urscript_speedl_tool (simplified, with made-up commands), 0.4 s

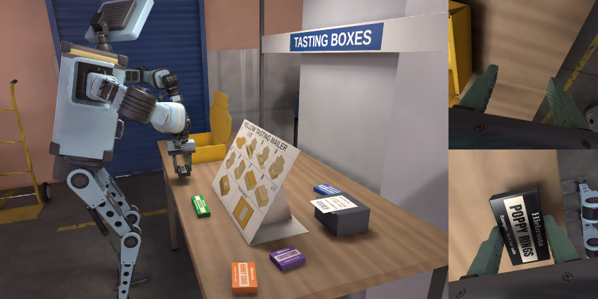R -192 470 1184, 0 100 0, -97 0 -26, 48. L -277 354 1749, 17 98 6, -31 0 95, 60. Base. Camera 1326, -1 31 95, 100 4 0

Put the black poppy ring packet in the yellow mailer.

right: speedl(in_tool([-0.161, -0.068, -0.133, 0.01, 0.00, 1.02]), a=5)
right: rq_move(161)
left: speedl(in_tool([0.000, 0.000, 0.000, 0.00, 0.00, 0.00]), a=5)
left: rq_move(115)
set_base([0.000, 0.000, 0.000])
